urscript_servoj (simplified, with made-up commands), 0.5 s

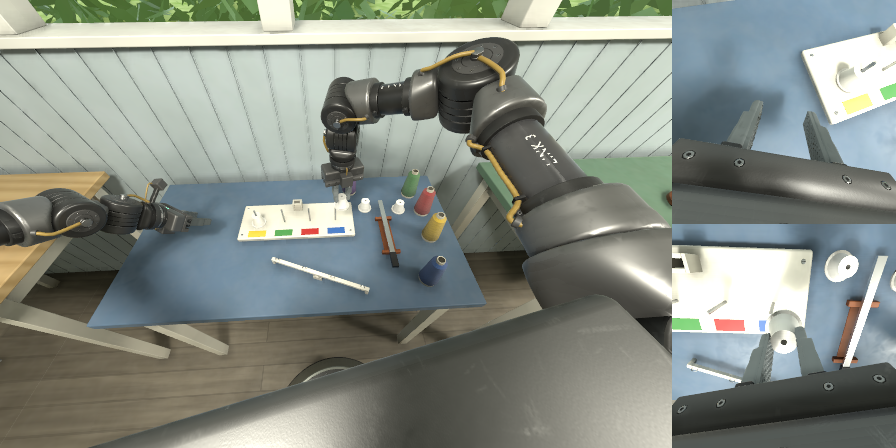R joints 101 13 -116 77 -70 16 -30, 602 -159 141, 0 0 -100, 6 -100 0, 27. L joints 92 46 -121 88 -19 2 -88, 665 287 94, 48 -43 -76, -66 -75 0, 50. Torso joints 709. Base. Head -14 52. Camera 124 -18 638, 60 -15 -79, -25 -97 0
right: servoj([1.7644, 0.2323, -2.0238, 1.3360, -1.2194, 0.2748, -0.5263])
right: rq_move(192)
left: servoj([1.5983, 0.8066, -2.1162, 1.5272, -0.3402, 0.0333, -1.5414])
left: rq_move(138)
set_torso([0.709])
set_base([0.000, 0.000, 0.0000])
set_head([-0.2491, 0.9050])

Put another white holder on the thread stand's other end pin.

right: servoj([1.7409, 0.1568, -2.0373, 1.2197, -1.2117, 0.3000, -0.5569])
right: rq_move(217)
left: servoj([1.5974, 0.8070, -2.1162, 1.5256, -0.3391, 0.0352, -1.5422])
set_base([0.000, 0.000, -0.0006])
